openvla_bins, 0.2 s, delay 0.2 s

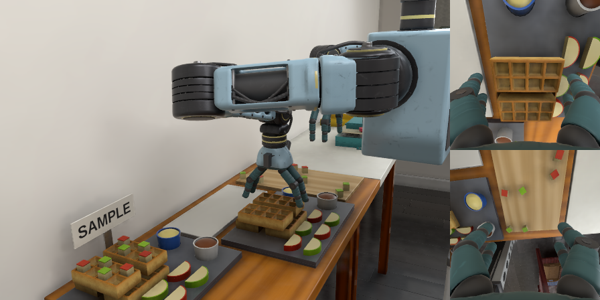R 301 -51 1220, 8 97 25, 58 -25 78, 101, tips 19 -58 131, 19 59 131, -19 59 131, -19 -58 131. L 125 116 1030, 4 96 28, 86 10 -49, 112, tips 19 72 127, 19 -72 128, -19 -73 128, -19 72 127. Base. Camera 1331, -4 -96 -28

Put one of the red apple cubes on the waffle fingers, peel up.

122 140 153 115 172 130 141 128 135 128 128 121 128 128 121 128 128 135 128 107 124 99 128 128 128 255 128 128 128 128 128 128 128 128 128 128 128 128 128 128 128
